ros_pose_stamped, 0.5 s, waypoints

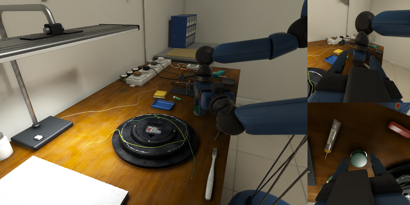R 440 -140 29, 0 0 -100, -43 90 0, 68. L 408 -56 161, 44 -90 0, -90 -44 0, 70. Camera 319 601 428, 37 -81 -46, -91 -41 -2
right_pose: {position: {x: 0.4401, y: -0.1397, z: 0.0294}, orientation: {x: 0.223, y: -0.975, z: 0.001, w: 0.002}}
right_gripper: {position: 0.0680}
left_pose: {position: {x: 0.4077, y: -0.0556, z: 0.1609}, orientation: {x: 0.600, y: -0.375, z: 0.601, w: 0.373}}
left_gripper: {position: 0.0700}

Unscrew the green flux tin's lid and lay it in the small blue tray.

right_pose: {position: {x: 0.4401, y: -0.1396, z: 0.0294}, orientation: {x: 0.223, y: -0.975, z: 0.001, w: 0.002}}
right_gripper: {position: 0.0385}
